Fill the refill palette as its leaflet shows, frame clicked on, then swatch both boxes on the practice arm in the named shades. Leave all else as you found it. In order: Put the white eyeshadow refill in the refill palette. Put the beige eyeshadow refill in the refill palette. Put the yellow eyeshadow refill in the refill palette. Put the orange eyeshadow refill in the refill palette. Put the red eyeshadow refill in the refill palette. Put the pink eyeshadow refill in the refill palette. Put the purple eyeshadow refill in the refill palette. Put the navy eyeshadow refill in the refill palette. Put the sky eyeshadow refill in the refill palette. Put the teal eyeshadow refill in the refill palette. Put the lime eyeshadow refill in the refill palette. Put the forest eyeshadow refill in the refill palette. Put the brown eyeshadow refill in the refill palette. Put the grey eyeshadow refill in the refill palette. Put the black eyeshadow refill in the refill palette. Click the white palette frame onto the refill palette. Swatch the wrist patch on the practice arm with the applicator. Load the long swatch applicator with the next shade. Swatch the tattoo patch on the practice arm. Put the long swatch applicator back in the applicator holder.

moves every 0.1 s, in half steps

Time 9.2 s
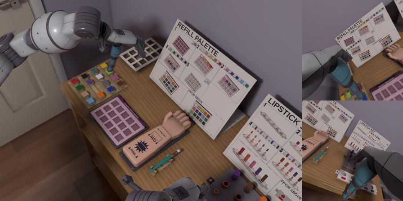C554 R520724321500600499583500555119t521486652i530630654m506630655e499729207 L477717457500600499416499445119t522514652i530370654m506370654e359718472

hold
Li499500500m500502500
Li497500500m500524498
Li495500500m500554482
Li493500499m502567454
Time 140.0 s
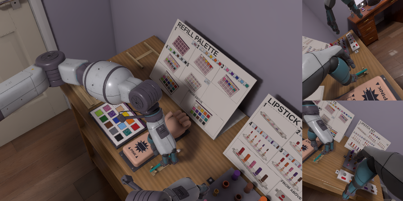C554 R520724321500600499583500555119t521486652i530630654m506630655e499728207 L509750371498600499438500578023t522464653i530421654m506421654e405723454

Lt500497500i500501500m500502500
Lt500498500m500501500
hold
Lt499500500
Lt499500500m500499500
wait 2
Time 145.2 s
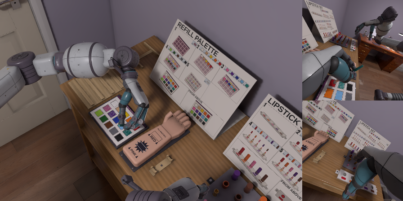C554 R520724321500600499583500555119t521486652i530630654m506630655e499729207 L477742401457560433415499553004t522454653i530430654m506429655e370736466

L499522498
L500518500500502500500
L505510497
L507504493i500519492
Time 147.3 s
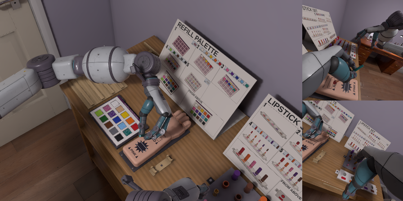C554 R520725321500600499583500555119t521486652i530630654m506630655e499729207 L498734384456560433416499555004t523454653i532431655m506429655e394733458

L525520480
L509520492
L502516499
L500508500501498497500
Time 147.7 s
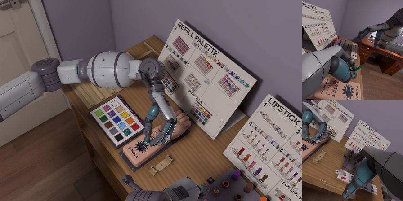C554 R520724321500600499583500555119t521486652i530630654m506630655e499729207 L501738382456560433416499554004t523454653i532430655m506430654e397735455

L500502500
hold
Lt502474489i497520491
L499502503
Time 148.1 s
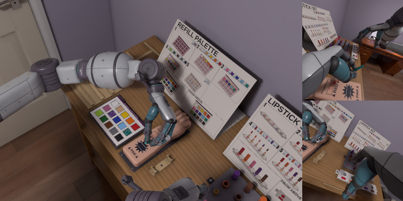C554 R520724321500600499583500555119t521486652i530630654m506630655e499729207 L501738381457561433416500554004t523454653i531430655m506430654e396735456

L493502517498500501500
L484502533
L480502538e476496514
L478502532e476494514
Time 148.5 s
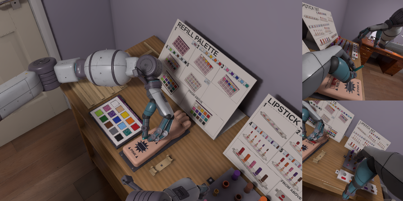C554 R520725321500600500583500555119t521486652i530630654m506630655e499729207 L498738387457561433416500554004t522454653i529431654m506430654e393735457

L482502523
L489502512
L504502495
L518502480
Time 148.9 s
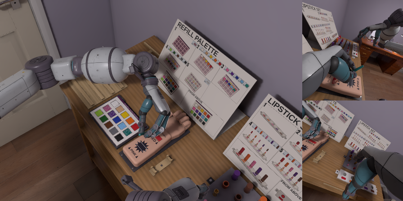C554 R520724321500600499583500555119t521486652i530630654m506630655e499729207 L496738390457561433416500554004t522454653i529430654m506430654e391735459

L524502468
L525500466
L523498470
L519498475t501473490m500508497
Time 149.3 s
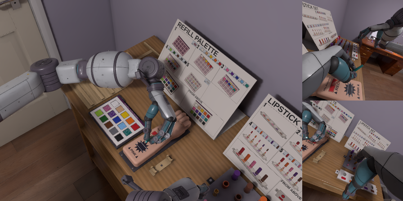C554 R520725321500600499583500555119t521486652i530630654m506630655e499729207 L501738383457560433416500554004t523455653i529430654m506431654e396735455

L506500491
L492500510e490496507
L481500525e479494515
L477502533
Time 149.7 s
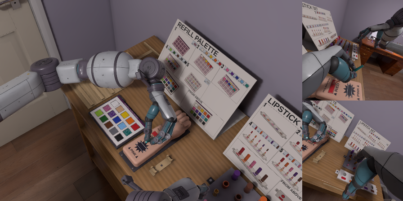C554 R520724321500600500583500555119t521486652i530630654m506630655e499729207 L501738384457561433416500554004t522455653i529431654m505430655e395735456

L477502533
L477502530
L483502521
L491500511i500518492m501511495
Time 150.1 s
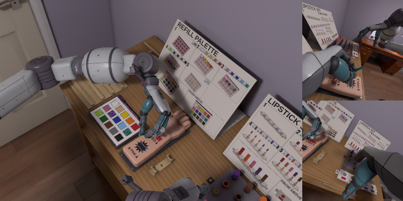C554 R520724321500600500583500555119t521486652i530630654m506630655e499729207 L496738390458561433416500554004t521455653i529431654m505429655e390735459

L496494505499500503500
L497486502
L480484514
L457486530e459492521
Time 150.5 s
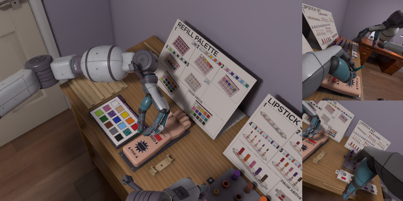C554 R520725321500600500583500555119t521486652i530630654m506630655e499729207 L494736391457560433416500554004t521455653i531432654m506429655e389734460

L436488544e437492529
L424488552e426494530
L420492556e422496528
L420494556e419496524
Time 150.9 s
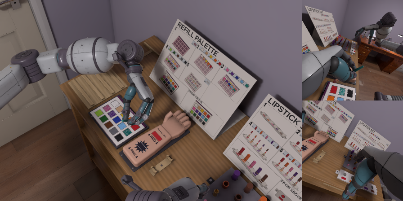C554 R520724321500600500583500555119t521486652i530630654m506630655e499729207 L479733402457560433415500553004t521455653i531432654m506429655e373733466

L420496556e420494522
L420500556e418496518
L420506556e418494515
L421510558e419492513
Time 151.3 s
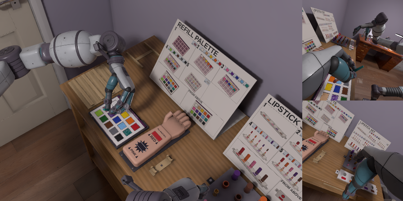C554 R520725321500600500583500555119t521486652i530630654m506630655e499729207 L462733414458561433415500553004t521455653i531432654m506429655e355732470

L424520552e422494508
L433528547e432498504
L454534532e452502501
L477534519
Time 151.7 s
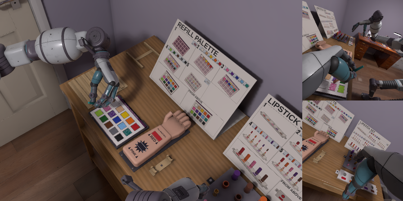C554 R520724321500600500583500555119t521486652i530630654m506630655e499729207 L448739424458560433415500553004t521455653i531432654m506429655e340731471

L493520507
L498506501
hold
hold
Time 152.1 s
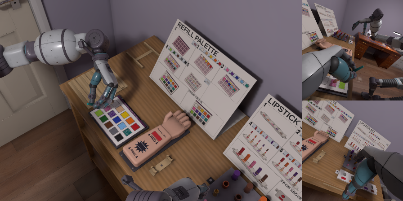C554 R520724321500600500583500555119t521486652i530630654m506630655e499729207 L447741424457560433416500554004t521455653i531432654m506429655e339732471

L498510501
L498518501
L498518501
L500514500t504473489i498518492
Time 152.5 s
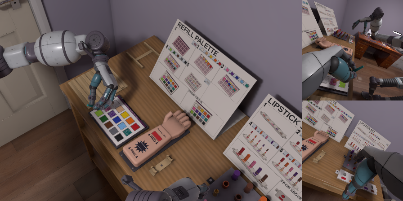C554 R520725321500600499583500555119t521486652i530630654m506630655e499729207 L446744425457560433416500554004t521455653i531432654m506429655e338733471

L504508495
L507504493
L503500498
L496500505
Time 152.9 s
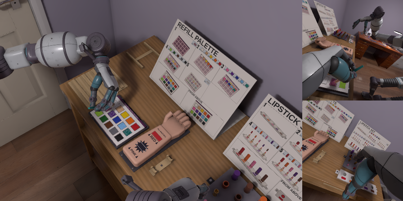C554 R520725321500600499583500555119t521486652i530630654m506630655e499729207 L447745424457560433416499554004t522455653i529431654m506431654e339733471

L493500507
hold
hold
hold
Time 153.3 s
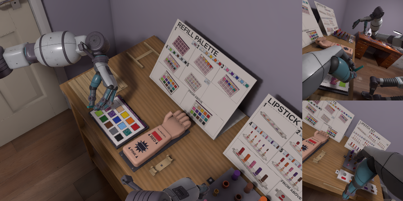C554 R520724321500600499583500555119t521486652i530630654m506630655e499729207 L446745425457561433416500554004t522455653i529431654m506430654e338733471

L500490500
L502478499
L510466486
L519460472
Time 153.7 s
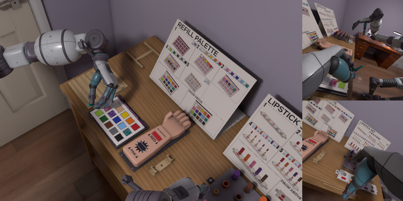C554 R520724321500600499583500555119t521486652i530630654m506630655e499729207 L447741424457560433416500554004t522455653i529431654m506430654e340732471

L536462450t502472489m501509496e542492500
L550470436e555496498
L557478424e563504495
L557486421499500498500e565510492
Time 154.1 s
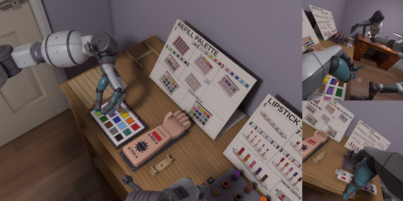C554 R520725321500600499583500555119t521486652i530630654m506630655e499729207 L457734411456560433416499554004t522455653i529431654m506430655e351732471

L557490421e565510489
L558494423e567508488
L558498423e567508485
L558502423e565510482
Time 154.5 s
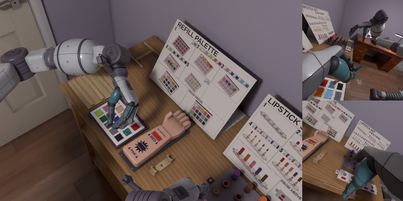C554 R520725321500600499583500555119t521486652i530630654m506630655e499729207 L469733394456560433416500554004t522455653i529431654m506430655e366734468

L557506424e566510479
L551512430e558512479
L540516448e542512483
L524518468
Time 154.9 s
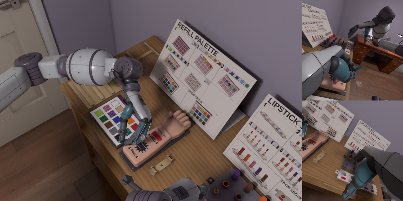C554 R520725321500600499583500555119t521486652i530630654m506630655e499729207 L480735379456560433416500555004t522455653i529431654m506430655e379736463

L511518485
L502516496
L498510501
hold
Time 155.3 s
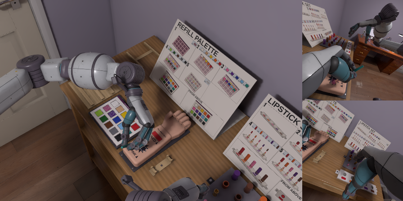C554 R520724321500600499583500555119t521486652i530630654m506630655e499729207 L481738378457560433416500554004t522455653i529431654m506430655e380737462

hold
L513500486
L523500474
L528502466
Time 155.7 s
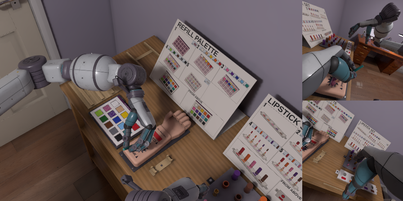C554 R520724321500600499583500555119t521486652i530630654m506630655e499729207 L484738375457560433416500554004t522455653i529431654m506430654e383738461

L526502470
L518500477500498500500
L509500489e509494499
L493500505
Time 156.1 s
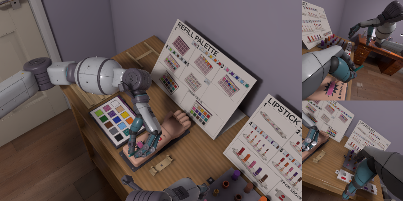C554 R520725321500600499583500555119t521486652i530630654m506630655e499729207 L488738370457560433415500553004t522455653i529431654m506430654e387737459

L483500521
L476500532
L474500533
L477500530
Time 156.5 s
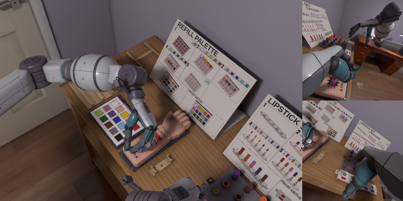C554 R520724321500600500583500555119t521486652i530630654m506630655e499729207 L483738375458560433415500553004t522455653i529431654m506430654e382738462

L481502525
L495502506
L508500490e512494496
L520500476e524494493
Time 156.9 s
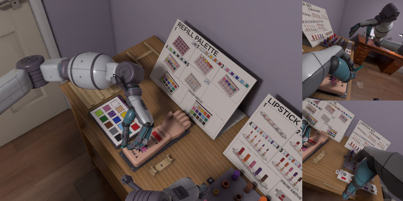C554 R520724321500600499583500555119t521486652i530630654m506630655e499729207 L482738377458560433415500553004t522455653i529431654m506430654e380737462

L524500468e531498488
L525502466e532502487
L522500472
L515500480
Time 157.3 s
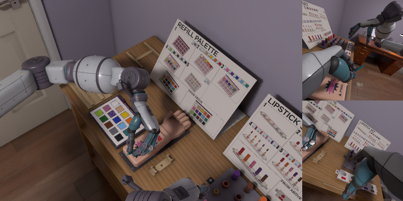C554 R520725321500600499583500555119t521486652i530630654m506630655e499729207 L487738371457560433416500553004t522455653i529431654m506430654e386737460

L508498490
L502492496
L501486497501500497500
L505484489509504492500
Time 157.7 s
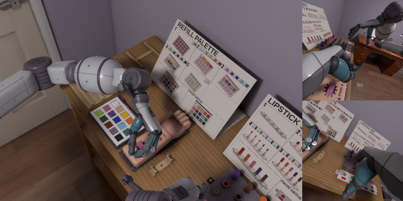C554 R520724321500600499583500555119t521486652i530630654m506630655e499729207 L488736370458561433415500553004t522455653i529431654m506430655e388737459

L514488481520508484500
L527496479527512476500
L536504482531514474500e545460488
L542512488533514470500
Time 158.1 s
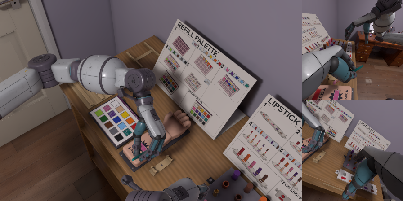C554 R520724321500600499583500555119t521486652i530630654m506630655e499729207 L493736366463577448420503560004t522455653i529431654m506430655e396730457

L547520494536514468500
L546532500536514468500
L545540505536514468500
L538548510534512469500e515484494
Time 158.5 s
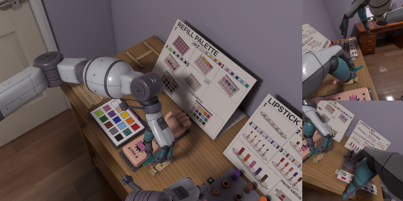C554 R520725321500600499583500555119t521486652i530630654m506630655e499729207 L504743367480594474428503569004t522455653i529431654m506430655e404725454

L531552513533512470500e506488498
L518548512531512474500t501473489
L508540509524510478500
L503524505514506488500
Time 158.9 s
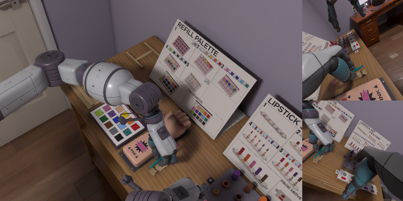C554 R520725321500600499583500555119t521486652i530630654m506630655e499728207 L509754370497600497434500576004t521455653i529431654m506430655e404724454

L501508502504502495500
L500500500
hold
L500502500
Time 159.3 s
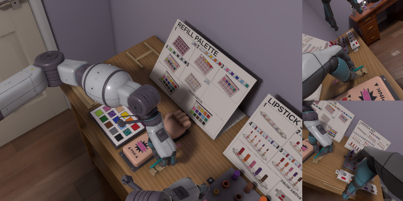C554 R520724321500600499583500555119t521486652i530630654m506630655e499728207 L509755371499600498435501576004t521455653i529431654m506430655e404724454

L497514499500504500500
L496528498500508500500
L496536498501508502500
L499532498503508501500
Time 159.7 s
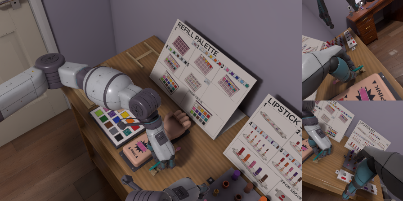C554 R520725321500600499583500555119t521486652i530630654m506630655e499728207 L509761370499600499439500579004t521455653i529431654m506430655e403727454

L500518500502506499500
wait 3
Lt501486496i500509497m500505498
Lt499500500i500501500m500501500
L500498500t500501500i500499500m500499500
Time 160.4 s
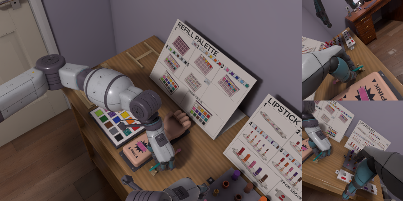C554 R520725321500600499583500555119t521486652i530630654m506630655e499728207 L509762370499600499441500580006t521456653i529430655m506429655e403728453

L500496500
Lt500500499i500499499m500499499
L498496501t500500499
L500490500t500504500i500495500m500495500
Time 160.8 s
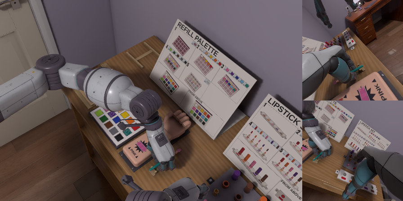C554 R520725321500600499583500555119t521486652i530630654m506630655e499728207 L509762370499600499441500580009t521457653i529428654m506427655e403728453

L500482500t500509500i500491500m500491499
L499464498t500511500i500489500m500489499e505476504
L498444497t500511500i501489500m500489500e508466504
L493426493t500510500i501489500m500490500e508460504
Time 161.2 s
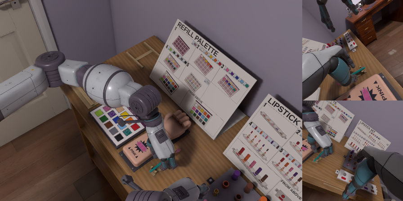C554 R520725321500600499583500555119t521486652i530630654m506630655e499729207 L509754370499600499440500580031t521468653i529417654m506416654e404724454

L485418489t500511500i501489500m500490500e508456504
L476416483t500511500i500489500m500490500
L472422478t500509500i500492500m500492500
L474440479
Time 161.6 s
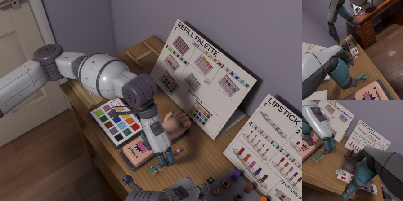C554 R520724321500600499583500555119t521486652i530630654m506630655e499729207 L504737367500600500441500580056t521480653i530404654m506404654e406715455

L477460482
L486480490
hold
hold
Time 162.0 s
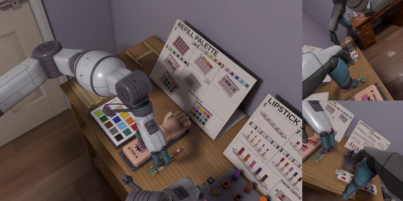C554 R520724321500600499583500555119t521486652i530630654m506630655e499729207 L501731364499600500441500580060t521482653i530403654m506402654e406712455

hold
hold
hold
hold
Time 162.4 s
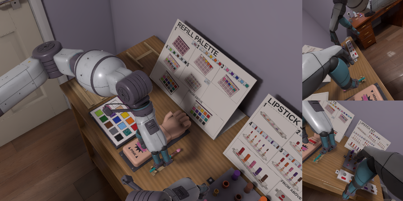C554 R520724321500600499583500555119t521486652i530630654m506630655e499729207 L501731364499600499441500580060t521482653i530403654m506402654e406712455

hold
hold
hold
hold
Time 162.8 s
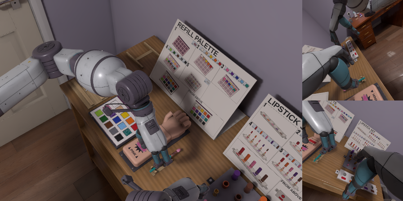C554 R520724321500600499583500555119t521486652i530630654m506630655e499729207 L501731364499600499441500580060t521482653i530403654m506402654e406712455

done
